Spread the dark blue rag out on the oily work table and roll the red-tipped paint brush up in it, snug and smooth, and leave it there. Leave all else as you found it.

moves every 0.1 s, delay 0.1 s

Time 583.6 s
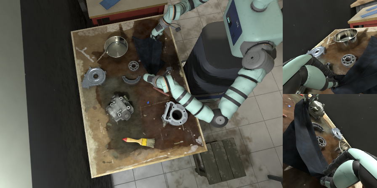C575 R521756408498600499410498455000t513526604i517537604m503536604e575753470 L512753344507594534598500478000t512466605i518457606m504461606e590718279

R474456510498489503500 L496461506493506507500
R471458511497486504500t503526489 L497460507491507509500
R469458511496484505500 L496460507490508510500
R469459512496484505500e478475500 L496460507490508510500
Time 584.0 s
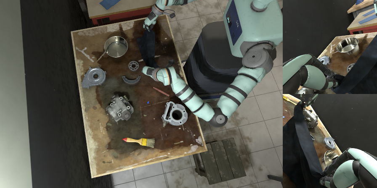C575 R510739412495600495418493443000t513526604i518537604m503536604e566744472 L510738345500597525595507471000t512466605i518457606m504461606e587712279

R468460512496485505500e479474496 L496460506491508509500
R467460511496485505500e479471495 L496460506491508509500
R473466510497487504500 L497466506492507508500
R487482506 L499482504
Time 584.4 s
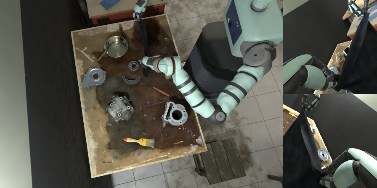C575 R494720417490599487437483424000t513526604i518537604m503536604e555728472 L507719348487599510588516456000t512466605i518457606m504461606e581701282

R498494502 L501494501499501501500
R501498500500500501500 L502498500
hold
hold
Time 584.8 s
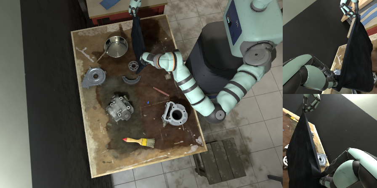C575 R491717418489598486440482422000t513526604i518537604m503536604e554727472 L507717348485599508587517454000t513466605i518457606m504461606e580701282

hold
hold
L502499501
hold
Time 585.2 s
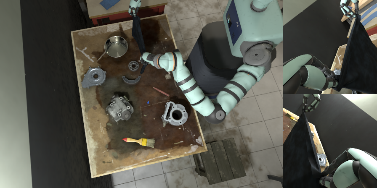C575 R491717418489598486440482422000t513526604i518537604m503536604e554728472 L507717348485599508587517454000t513466605i518457606m504461606e580701282

hold
hold
hold
hold
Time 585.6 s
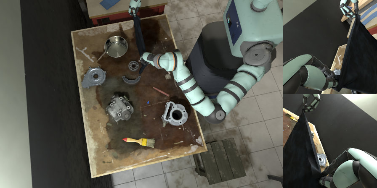C575 R491717418489598486440482422000t513526604i518537604m503536604e554728472 L507717348485599508587517454000t512466605i518457606m504461606e580701282

hold
hold
hold
hold
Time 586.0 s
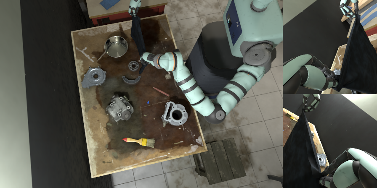C575 R491717418489598486440482422000t513526604i518537604m503536604e554728472 L507717348485599508587517454000t512466605i518457606m504461606e580701282

hold
hold
hold
hold
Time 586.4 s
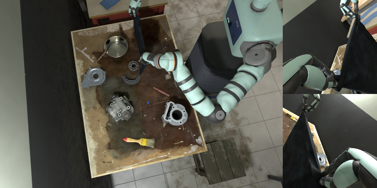C575 R491717418489598486440482422000t513526604i518537604m503536604e554728472 L507717348485599508587517454000t513466605i518457606m504461606e580701282

hold
hold
hold
hold
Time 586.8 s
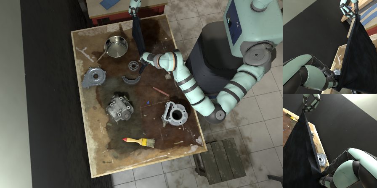C575 R491717418489598486440482422000t513526604i518537604m503536604e554728472 L507717348485599508587517454000t513466605i518457606m504461606e580701282

hold
hold
hold
hold
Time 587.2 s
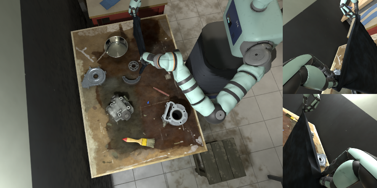C575 R491717418489598486440482422000t513526604i518537604m503536604e554728472 L507717348485599508587517454000t513466605i518457606m504461606e580701282

hold
hold
hold
hold
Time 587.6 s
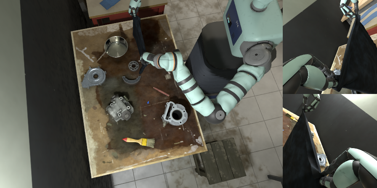C575 R491717418489598486440482422000t513526604i518537604m503536604e554728472 L507717348485599508587517454000t512466605i518457606m504461606e580701282

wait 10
L502497500500492499500
L502497499500485497500
L501497499500483497500e493496506
L501497499501482497500
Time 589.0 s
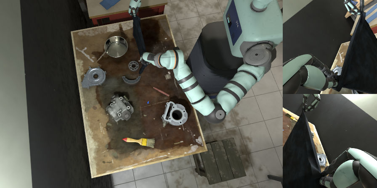C575 R491717418489598486440482422000t513526604i518537604m503536604e554727472 L507717348487599506593514467000t512465605i518457606m504461606e579699283

L501498499501482496500
L501498498500483496500
L501497498500483496500
L501497499500482496500
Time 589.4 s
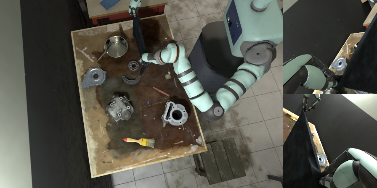C575 R491717418489598486440482422000t513526604i518537604m503536604e554727472 L507716347491600504599509494000t512465605i518457606m504461606e576694285

L501497499500482497500
L501497499500482497500
L501497499500483496500
L501497498500483496500
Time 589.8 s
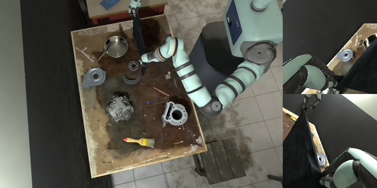C575 R491717418489598486440482422000t513526604i518537604m503536604e554727472 L507716347496600503598503521000t513465605i518457606m504461606e572689289

L501497498501482496500
L501497499501482496500
L501497499500483496500
L501497499500483497500
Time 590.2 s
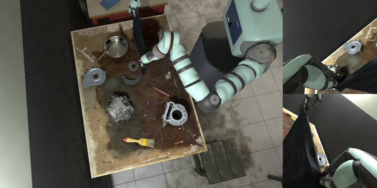C575 R491717418489598486440482422000t513526604i518537604m503536604e554727472 L507715346502600504589497546000t513465605i518457606m504461606e569683294

L501498499500482497500
L501498498500483497500
L502497499500490498500
L502497500500497499500
